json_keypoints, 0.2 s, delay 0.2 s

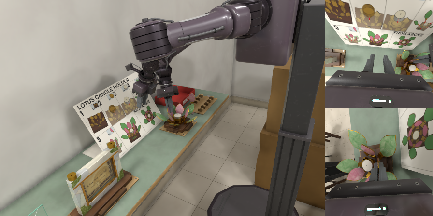R 469 57 81, -32 34 -88, 94 -1 -34, 2. L 482 260 222, 35 0 -94, 0 -100 0, 24. Base. Camera -143 983 713, 51 -71 -48, -84 -54 -9
{"right": {"points": [507.1, 16.3, 187.6, 458.4, 57.1, 85.3, 479.3, 57.0, 77.7]}, "left": {"points": [440.2, 260.0, 334.9, 481.8, 237.5, 222.4, 481.8, 281.7, 222.2]}, "base": [0.0, 0.0, 0.000]}

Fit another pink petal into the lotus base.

{"right": {"points": [506.9, 16.2, 187.6, 448.1, 57.5, 89.0, 489.7, 56.9, 73.8]}, "left": {"points": [440.2, 259.7, 335.0, 481.7, 237.2, 222.5, 481.7, 281.5, 222.4]}}
